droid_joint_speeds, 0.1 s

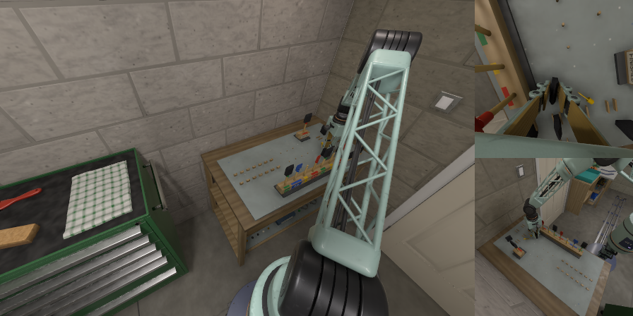R joints 56 63 75 0 42 -123, 556 -785 49, 0 0 -100, 92 -40 0, 22. Torso joints 187. Base. Camera 52 171 860, 63 -34 -70, -48 -88 0

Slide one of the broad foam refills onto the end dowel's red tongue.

[0.00, 0.00, 0.00, 0.00, 0.00, 0.00, 1.00, 0.000, 0.000, 0.000, 0.00]
